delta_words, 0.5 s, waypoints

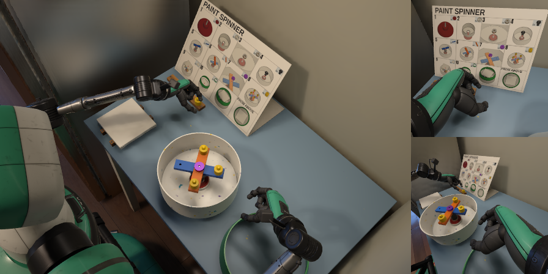R 121 923 365, -60 77 21, 32 -1 95, 27, tips 15 18 124, 15 75 125, 6 43 74, -10 40 66, -22 39 60. L -23 993 759, 56 80 -20, -35 1 -94, 23, tips 15 -20 124, 15 -73 126, 6 -43 74, -10 -41 66, -21 -40 59. Base. Camera 1096, 1 85 53, 100 -1 0

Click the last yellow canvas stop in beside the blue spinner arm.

R right 0 open 1t500499500i500500500m500500500r500500500l500500500 L left 8 down 28 away 77 ccw 1 open 1t500500500i500501500m500500500r500500500l500501501
